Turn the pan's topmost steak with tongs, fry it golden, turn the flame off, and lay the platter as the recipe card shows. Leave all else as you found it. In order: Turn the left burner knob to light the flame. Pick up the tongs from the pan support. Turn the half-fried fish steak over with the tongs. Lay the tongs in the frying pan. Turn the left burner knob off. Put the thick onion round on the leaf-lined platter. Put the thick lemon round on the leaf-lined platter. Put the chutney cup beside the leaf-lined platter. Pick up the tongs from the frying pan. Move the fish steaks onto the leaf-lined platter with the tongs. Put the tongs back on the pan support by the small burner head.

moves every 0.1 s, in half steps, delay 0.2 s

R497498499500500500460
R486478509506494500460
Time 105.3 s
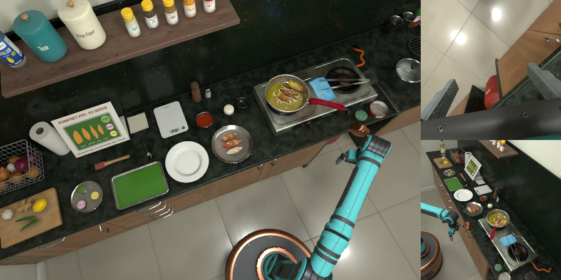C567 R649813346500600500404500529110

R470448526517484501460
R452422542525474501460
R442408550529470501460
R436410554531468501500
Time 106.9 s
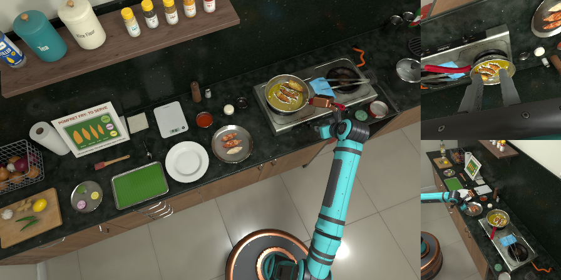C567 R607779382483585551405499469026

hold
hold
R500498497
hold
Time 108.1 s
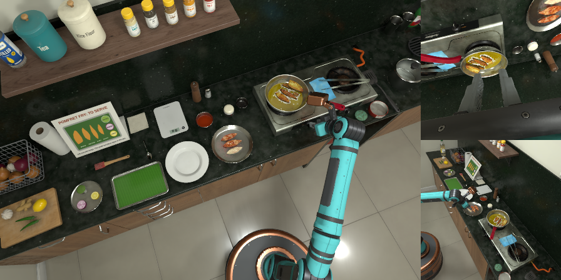C567 R603777385480582554406500465026

E502510
E508535
E515567
E520591
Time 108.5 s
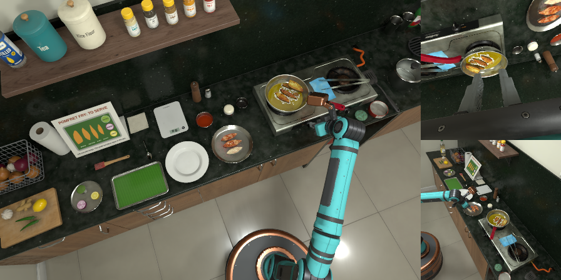C567 R603777385480582554406500465026

E521596
E517578
hold
hold
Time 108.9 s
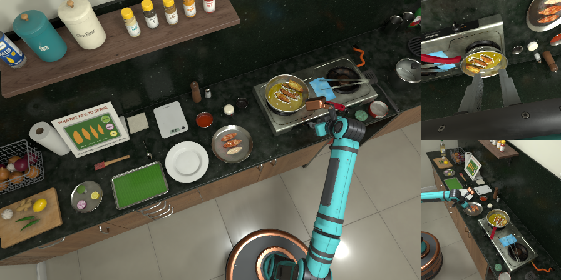C567 R603777385480582554406500465026

hold
hold
hold
hold
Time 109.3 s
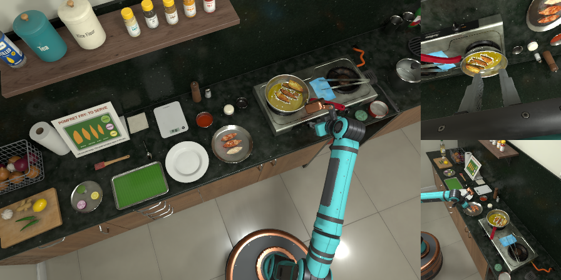C567 R603777385480582554406500465026

hold
E493500
E472500
E439500
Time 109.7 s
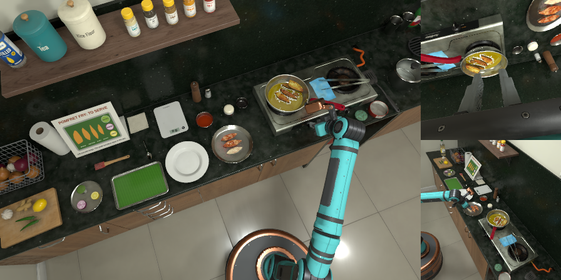C567 R603777385480582554406500465026

E404500
E379500
E369500
E378500
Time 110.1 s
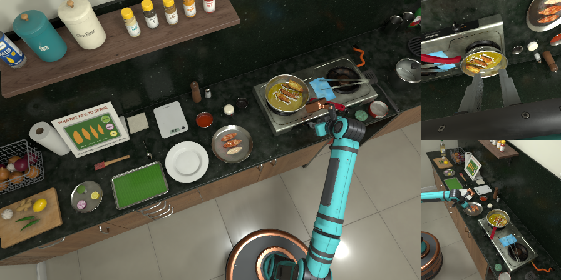C567 R603777385480582554406500465026

E404500
E441500
hold
hold
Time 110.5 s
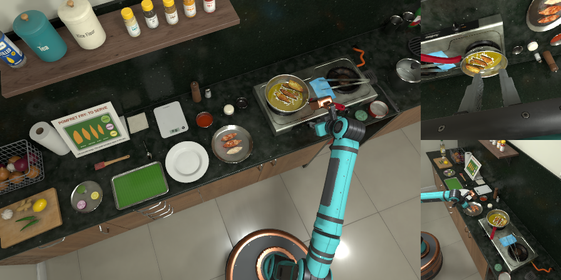C567 R603777385480582554406500465026

hold
hold
hold
hold
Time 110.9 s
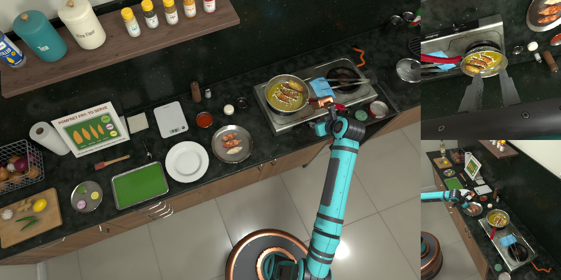C567 R603777385480582554406500465026

hold
B502497502
B505491504
B508484508
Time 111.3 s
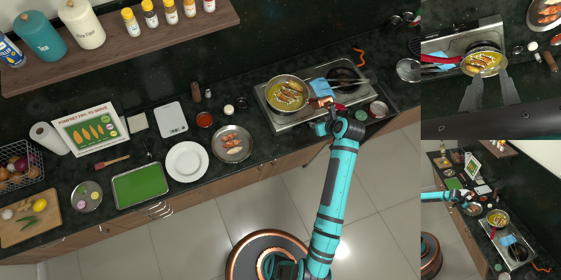C567 R603777385480582554406500465026

R503498499 B511478511
B514473514
B518467516
B521461519
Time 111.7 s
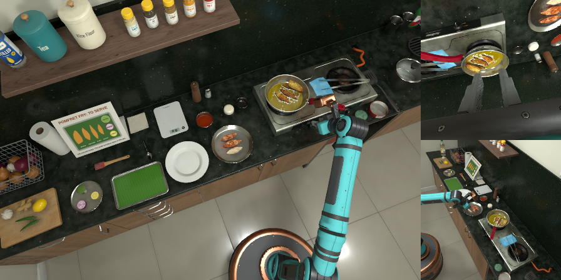C567 R607777387479582553407500463026

B523456522
B526452524
B528447526
B531443528
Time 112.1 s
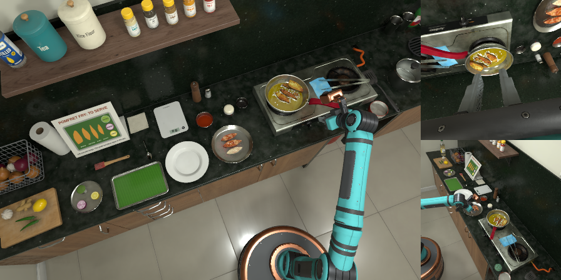C567 R615777393476582552410500457026

B532440530
B534438532
B535435533
B537433533
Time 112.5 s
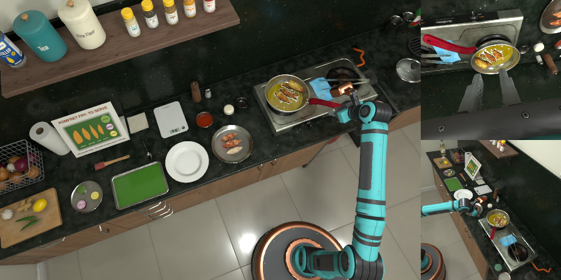C567 R627777401472582550413500450026

B537432534
B538432534
B537432534
B537432534
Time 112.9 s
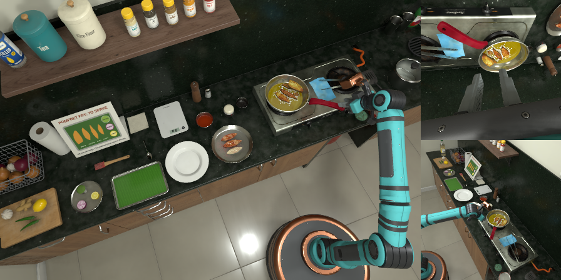C567 R639777412467582547418500442026

B537433534
B536435533
B534438531
B532441530
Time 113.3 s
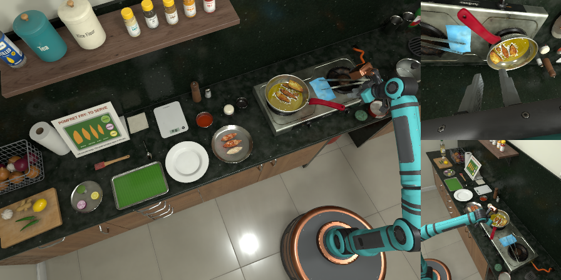C567 R651777424463582543424500435026

B531444528
B529447526
B526451524
B523456522
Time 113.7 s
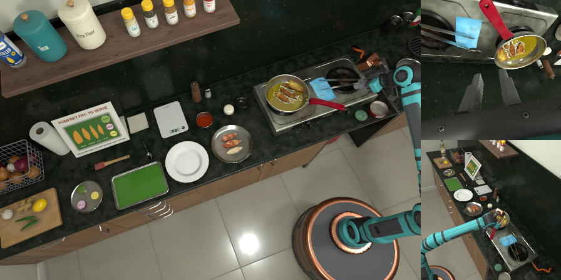C567 R660777435459582540430500428026

B520462519
B517467517
B514473514
B511479511
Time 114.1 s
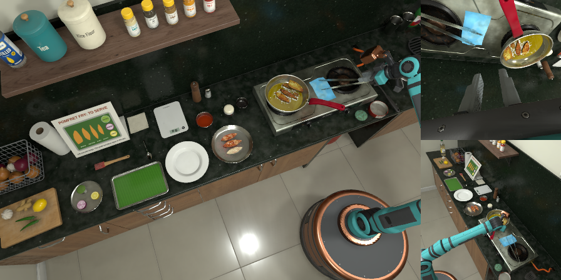C567 R666777444457582538435500424026

B508485507
B505491504
hold
hold
